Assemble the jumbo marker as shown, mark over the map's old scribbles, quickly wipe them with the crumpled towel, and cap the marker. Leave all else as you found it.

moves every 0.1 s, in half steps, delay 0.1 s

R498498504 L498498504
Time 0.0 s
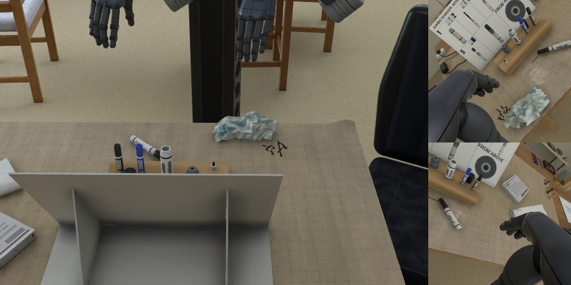C537 R445648552500600500471500404096t515488623i521606624m504606625r487607622l472604602e474652625 L520652544500600500529500596096t515512623i521394624m504394625r487393622l472396602e583648598

R499498502
R499494497498498499500
R498486490494496499500e491500491
R498476481489494499500e483500485
R499468475487492500500e479500479
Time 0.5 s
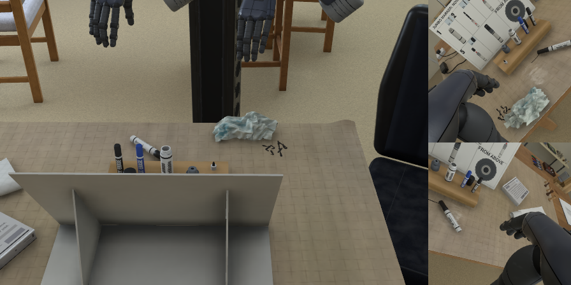C537 R445646550500600497473497404096t515488623i521606624m504606625r487607622l472604602e473652623 L520652544500600500529500596096t515512623i521394624m504394625r487393622l472396602e583648598

R500460469484490501500e473498473
R500452464480488499500e466498470
R499444462478484500500e459496466
R499442462479482503500e451496463
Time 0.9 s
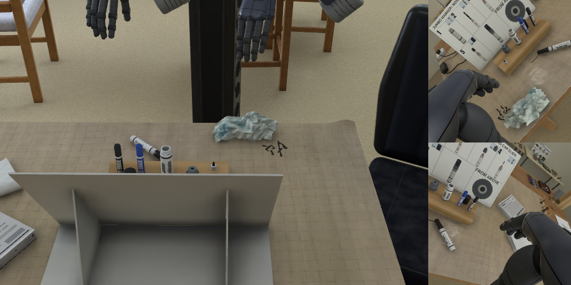C537 R445637542501599485481485403096t515488623i521606624m504606625r487607622l472604602e466651616 L520652544500600500529500596096t515512623i521394624m504394625r487393622l472396602e583648598

R501440462478480505500e442496463
R499442466477480506500e434496466
R500444469480478508500e428496469
R500452473482476509500e422492473
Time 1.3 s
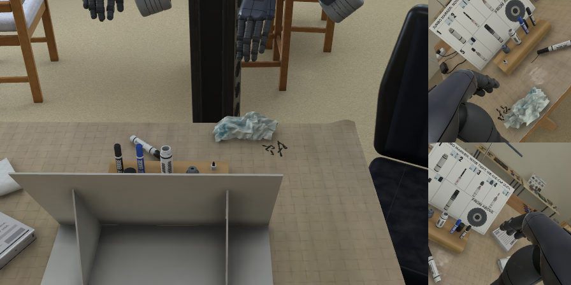C537 R446625533500596471494471405096t515488623i521606624m504606625r487607622l472604602e456650610 L520652544500600500529500596096t515512623i521394624m504394625r487393622l472396602e583648598

R499462479486474511500e417494479
R496478485489474513500e411494485
R495492488496476513500e406492492
R492504494500476513500e405490498
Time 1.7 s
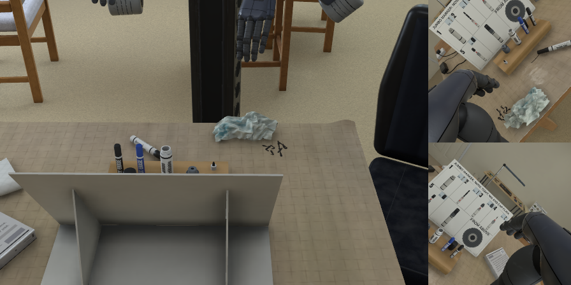C537 R446617527498592461515462409096t515488623i521606624m504606625r487607622l472604602e438648605 L520652544500600500529500596096t515512623i521394624m504394625r487393622l472396602e583648599

R488520501505478512500e407490508
R483534507509478509500e409492518
R479546512514480507500e411490523
R473554518517484506500e417490528
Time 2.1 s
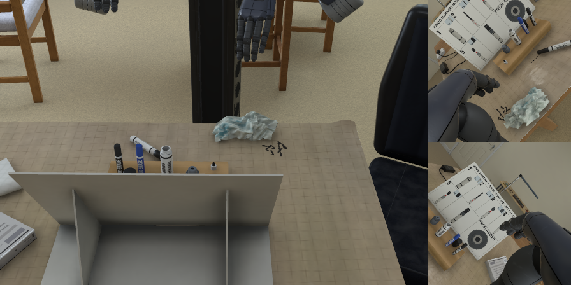C537 R443622527495593464534467412096t515488623i521606624m504606625r487607622l472604602e418646606 L520652544500600500529500596096t515512623i521394624m504394625r487393622l472396602e583648599

R469560523521488503500e423490534
R466562528522490500500e429488536
R465562530521492499500e437488538
R466560532521494497500e446490538
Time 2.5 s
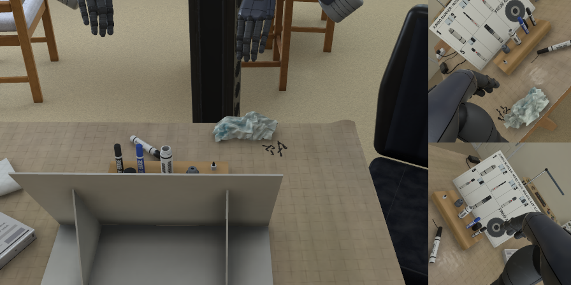C537 R437635531495597478544482412096t515488623i521606624m504606625r487607622l472604602e401644613 L520652544500600500529500596096t515512623i521394624m504394625r487393622l472396602e583648598

R468554533520496496500e454490535
R472546531518496495500e463490531
R477540529516498495500e472492526
R481532524513500495500e477492520
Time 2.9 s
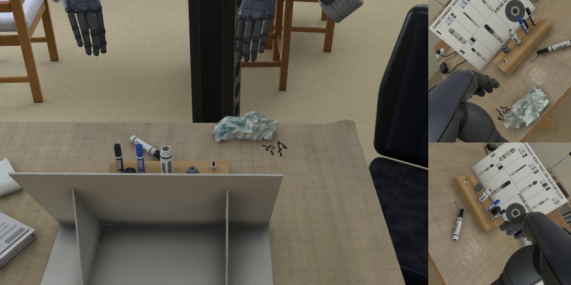C537 R430647538498600492547494412096t515488623i521606624m504606625r487607622l472604602e390642621 L520652544500600500529500596096t515512623i521394624m504394625r487393622l472396602e583648598

R487522518510500498500e484494514
R492510512e492494507
R496502507503500499500
hold
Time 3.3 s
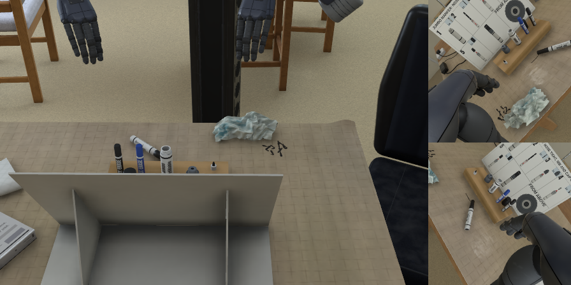C537 R427653542500600500547500412096t515488623i521606624m504606625r487607622l472604602e386641625 L520652544500600500529500596096t515512623i521394624m504394625r487393622l472396602e583648599

hold
hold
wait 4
B502500501
B508499506
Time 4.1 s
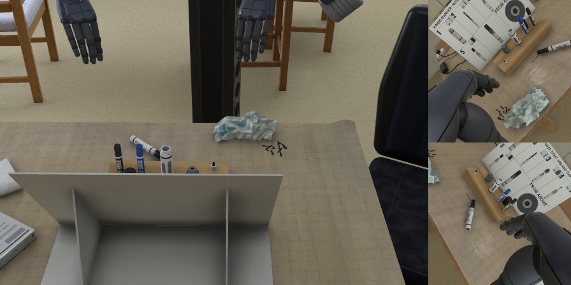C537 R427653543500600500547500412096t515488623i521606624m504606625r487607622l472604602e386641625 L520652544500600500529500596096t515512623i521394624m504394625r487393622l472396602e583648599

L500500500 B517498514
B527497522
B537496529
B544496535
